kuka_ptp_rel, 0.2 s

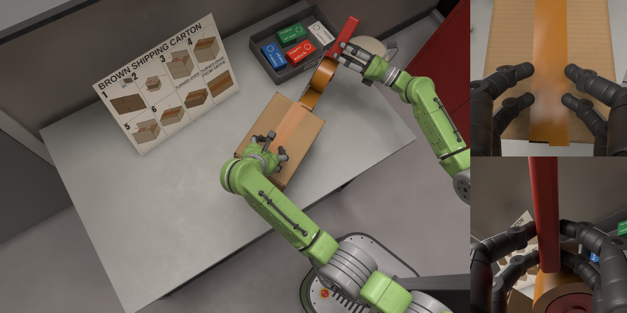R joints 27 -12 42 65 95 -40 61, 675 -343 1101, 99 13 0, 9 -71 -70, 16, tips 17 -16 145, 18 16 145, -18 17 145, -18 -15 145. L joints 0 22 44 39 81 -119 56, 640 36 1067, 8 -64 -77, -99 -13 0, 30, tips 18 23 146, 18 -23 147, -18 -23 147, -18 23 147. Torso joints 822. Base. Camera 489 394 2076, 20 -26 -94, -76 -65 2

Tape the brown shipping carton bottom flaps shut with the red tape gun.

R: PTP_REL {A1 -2.90, A2 -1.85, A3 1.27, A4 0.04, A5 -0.77, A6 3.29, A7 3.94}
R: GRIP(0.7)
L: PTP_REL {A1 0.02, A2 0.13, A3 -1.02, A4 -0.08, A5 -0.65, A6 1.07, A7 -1.22}
